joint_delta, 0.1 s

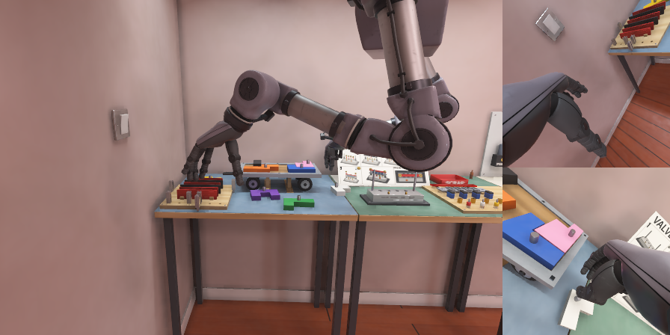R joints -37 14 111 -27 -64 83, 232 -421 100, 1 0 -100, 45 -89 1, 22, tips 15 28 124, 22 67 125, 5 65 125, -11 40 66, -27 37 60. L joints -22 7 134 1 -76 0, 340 301 222, -1 9 -100, -100 4 2, 96, tips 15 12 123, 26 -105 124, 5 -106 125, -16 -106 122, -40 -102 103. Torso joints 649. Base. Camera -32 861 415, 44 -86 -24, -89 -45 0

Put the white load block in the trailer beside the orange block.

R465520455495582522499t500499500i500499500m500501500r500500499l500500498 L501499500498500499500 B500500500
